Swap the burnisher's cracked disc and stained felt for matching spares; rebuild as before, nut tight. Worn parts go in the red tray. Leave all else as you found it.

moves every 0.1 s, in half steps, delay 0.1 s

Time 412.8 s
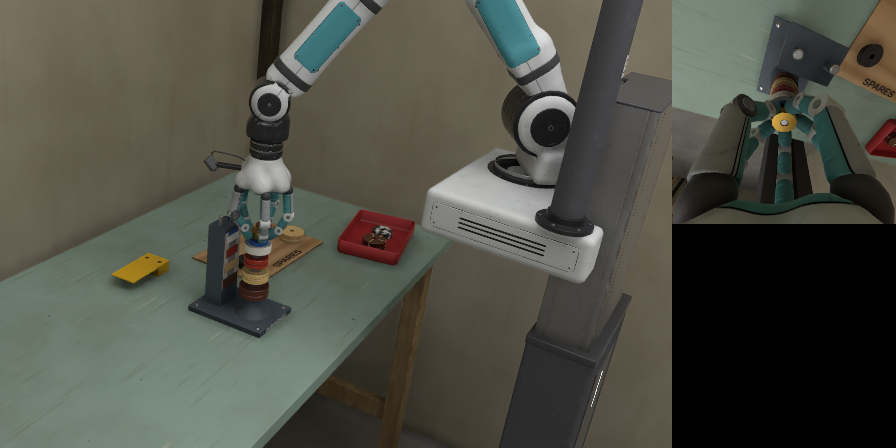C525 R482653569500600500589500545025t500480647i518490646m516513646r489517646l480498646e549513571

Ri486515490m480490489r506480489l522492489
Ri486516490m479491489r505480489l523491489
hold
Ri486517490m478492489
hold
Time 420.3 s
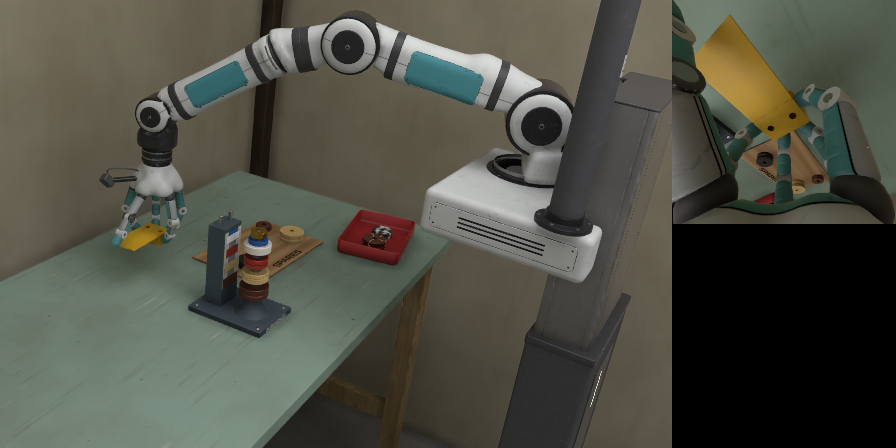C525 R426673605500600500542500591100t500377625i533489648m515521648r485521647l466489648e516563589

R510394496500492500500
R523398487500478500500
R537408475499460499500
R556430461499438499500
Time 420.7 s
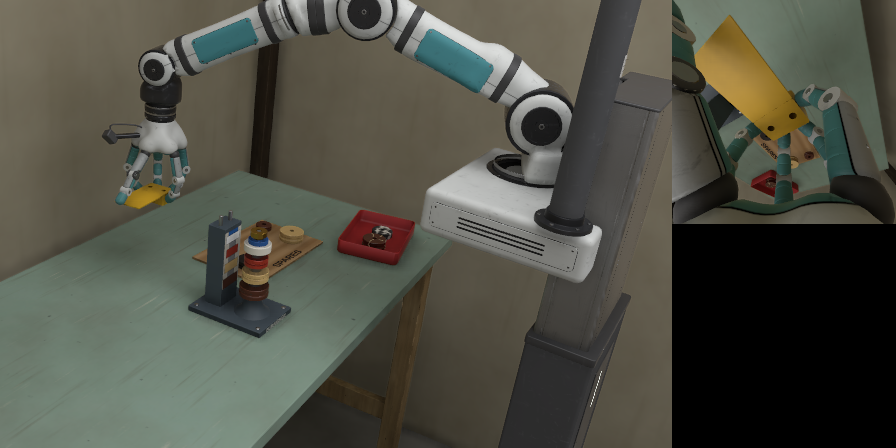C525 R428650604499600500535500594100t500377625i533489648m515521648r485521647l466489648e522547587

R569454449500420500500
R578476444500412500500
R580490445501410499500
R578498444500410497500
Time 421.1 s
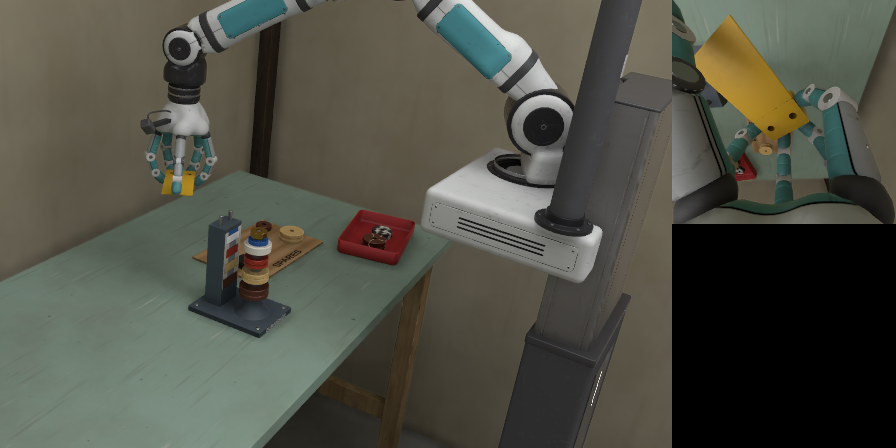C525 R442640594499600500479500598100t500377625i533489648m515521648r485521647l466489648e533529582

R577498445499412499500
R571500450499420499500
R562504458500430500500
R541510471500454500500
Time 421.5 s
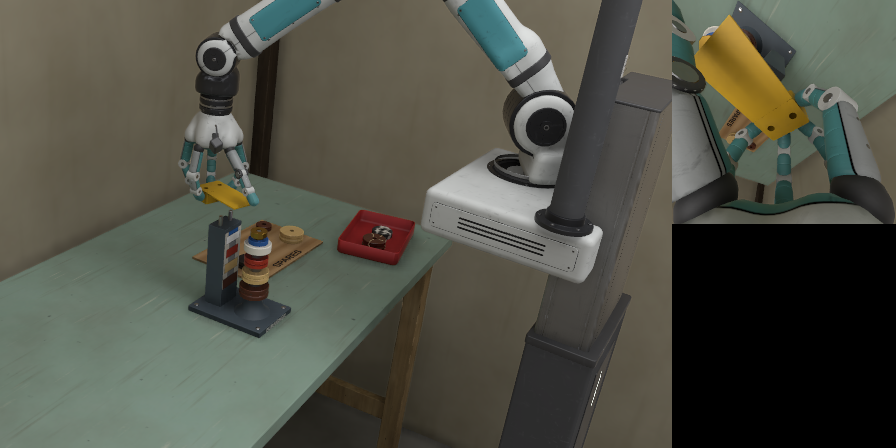C525 R459640582500600500424500565100t500377625i533489648m515521648r485521647l466489648e543518577

R522514486499476499500
R510510496
hold
hold
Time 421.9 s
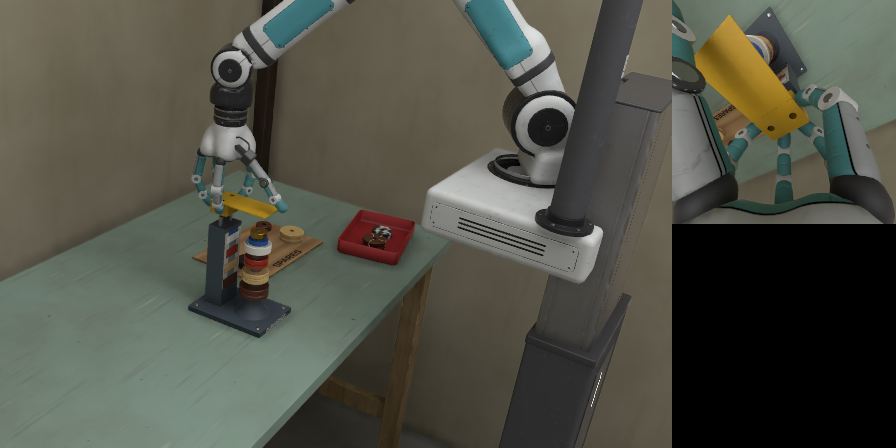C525 R464643578500600500411500545100t500377625i533489648m515521648r485521647l466489648e545517575

R503496500
hold
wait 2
R503500500
R503504500
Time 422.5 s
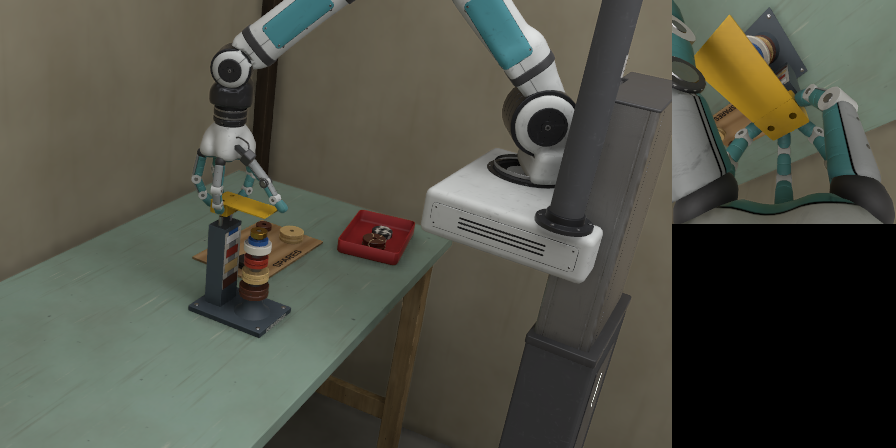C525 R464643578500600500411500545100t500377624i533489648m515521648r485521647l466489648e545517575

R501506501497498500500
R501506501
R501506501
R503504500
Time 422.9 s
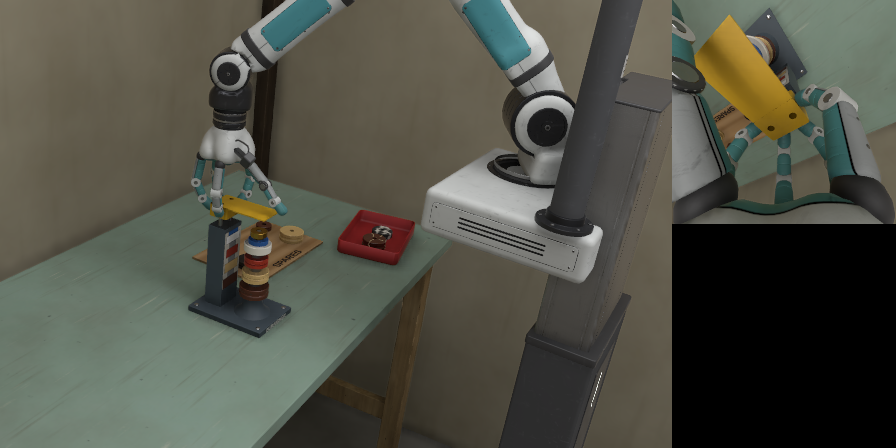C525 R464645578501600499410501545100t500377624i533489648m515521648r485521647l466489648e544517575

R503502500
hold
hold
hold
R503508500
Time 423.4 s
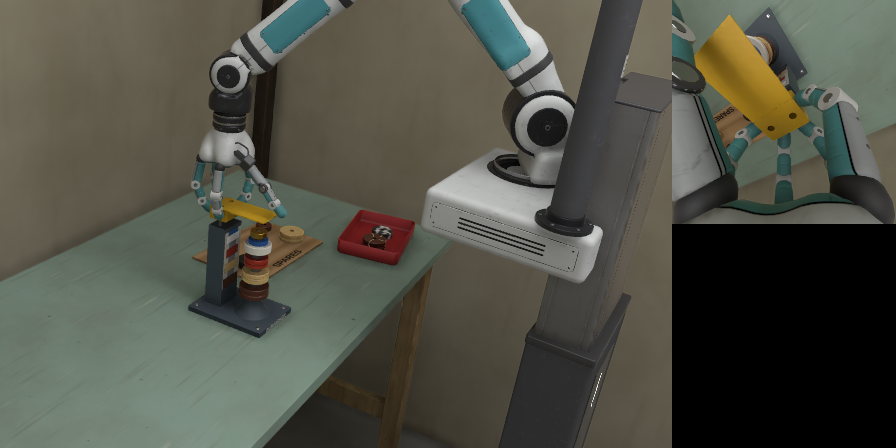C525 R464645578500600499410501545100t500377624i533489648m515521648r485521647l466489648e543518575

R503518500
R503518500
R504512502
R504504502
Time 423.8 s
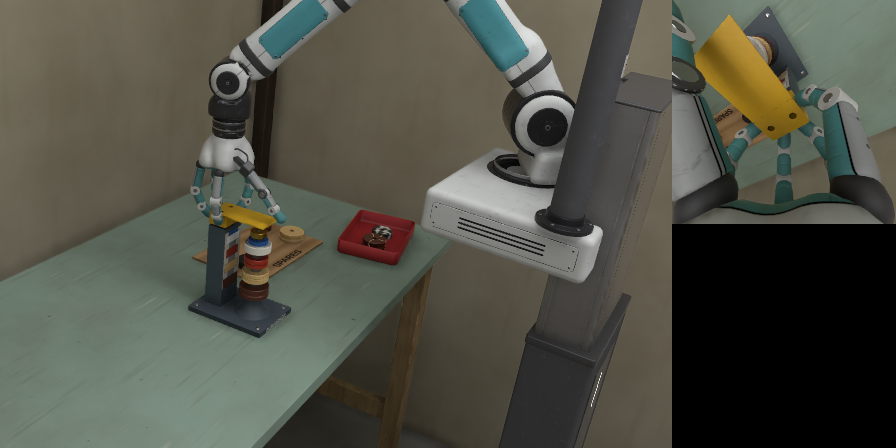C525 R464649577501600499410501545100t500377624i533489648m515521648r485521647l466489648e541519575

hold
R503500500
hold
Rt500507507i512496500m507510500r493510500l488496500
Rt500499499i513496500m506508498r494508498l487496500
hold
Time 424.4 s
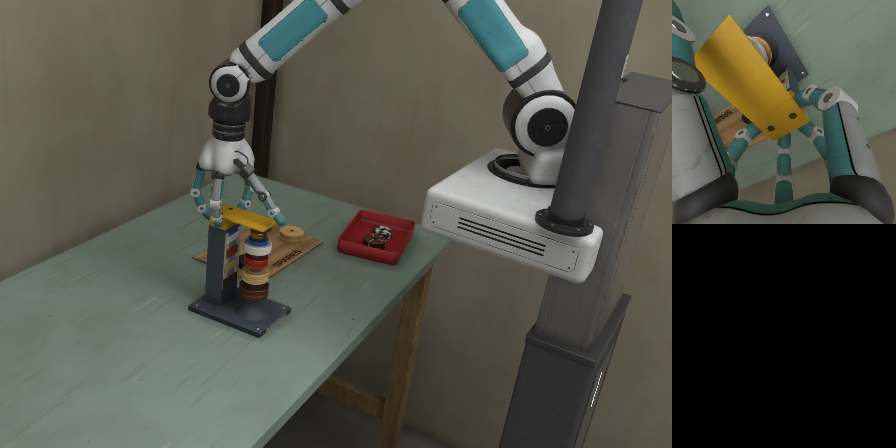C525 R464649578500600499410501545101t500378625i533489648m515521648r485522647l466489647e541520576

Rt500496496i513496499m507510499r493509499l488496499
Ri505499499m505506501r495506501l495499500
Ri502500499m503504501r497504501l499500499
Ri498501499
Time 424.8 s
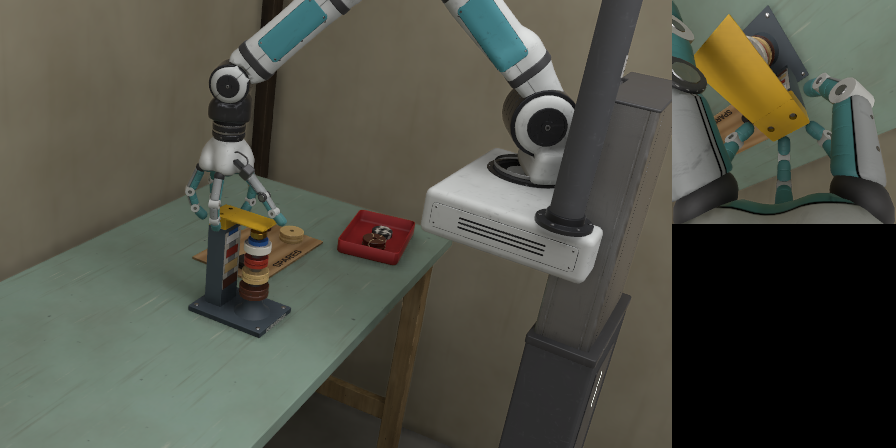C525 R464650578500600499410501545119t500376624i548484648m523532646r477532646l452484647e541520576

hold
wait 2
R503486500t500528518i521493500m518524500r482524500l480493500
R503470500t500549523i524492500m520527500r480527500l476492500
R506444500t500541519i525492500m519527499r481527500l476492500
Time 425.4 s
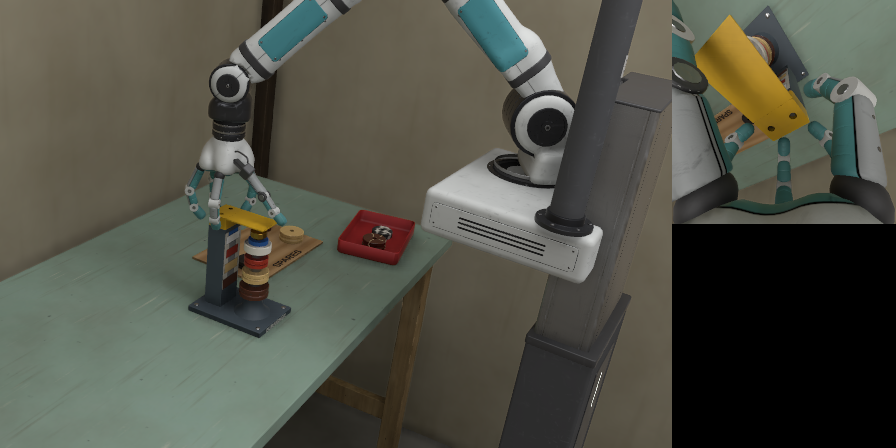C525 R464649577500600499410501545123t500380628i549484647m526536648r474536647l450484647e542519575

R511422501t500519507i517494499m512517498r488517499l483495499
R526410499t500499501i513496499m509512499r491512499l487496499
R546410497t500492500i512496499m508510499r493510499l488496499
R570422494t500492500i510497500m506508500r494508499l490497500
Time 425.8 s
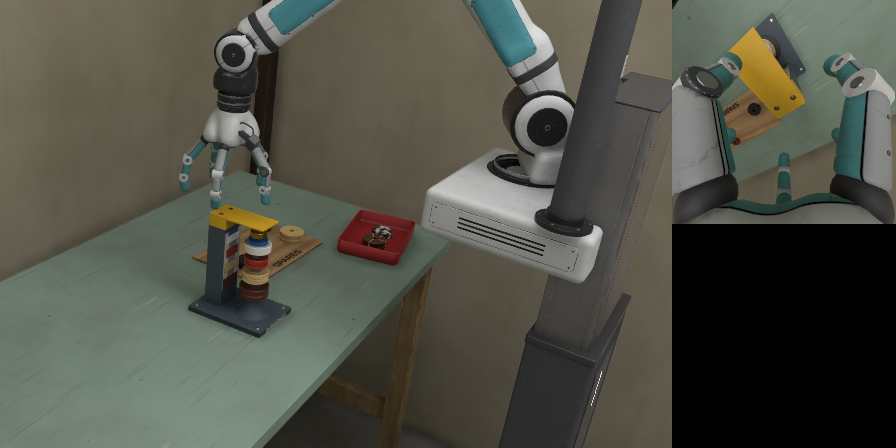C525 R467634577500600499410501545145t500418647i576475647m547565647r453565647l424475647e550512575

R585440493i506498500l494498500
R587454492
R580462493
R558474496
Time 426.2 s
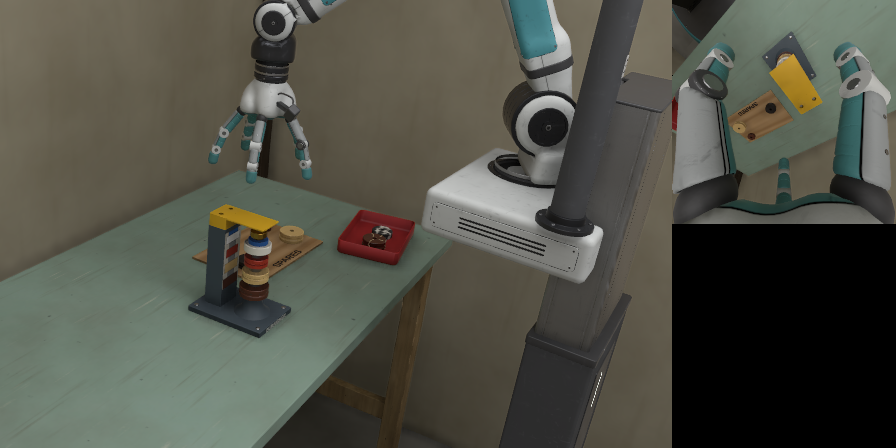C525 R483620576500600499410500544158t500410647i586472647m553573647r447573646l414472646e569502574

R536484498
R517492501
hold
hold
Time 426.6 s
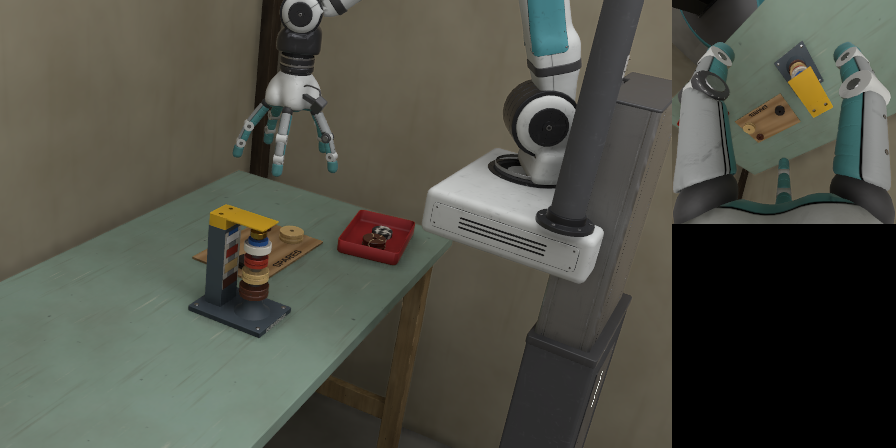C525 R492616575500600499410501544158t500410647i586472647m553573647r447573646l414472646e578499574

hold
hold
R503498500
hold
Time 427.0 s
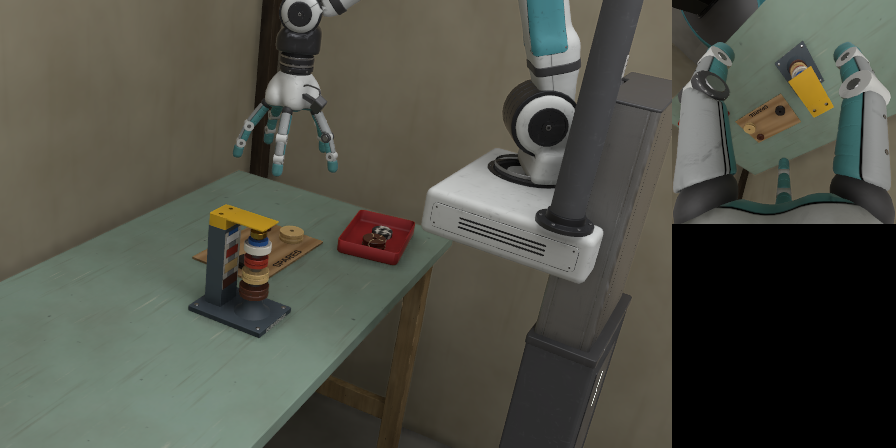C525 R492616575500600499410501545158t500410647i586472647m553573647r447573646l414472646e578499574

hold
hold
hold
hold
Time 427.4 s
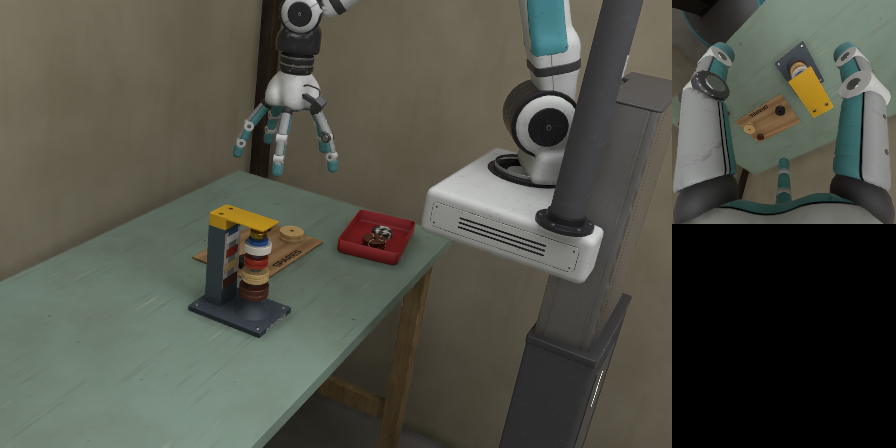C525 R492616575500600499410501545158t500410647i586472647m553573647r447573646l414472646e578499574

hold
hold
hold
hold
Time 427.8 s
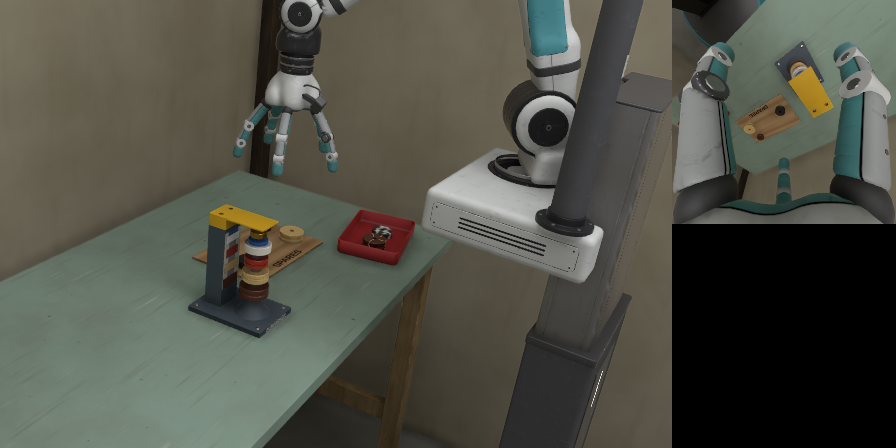C525 R492616575500600499410501545158t500410647i586472647m553573647r447573646l414472646e578499574

done
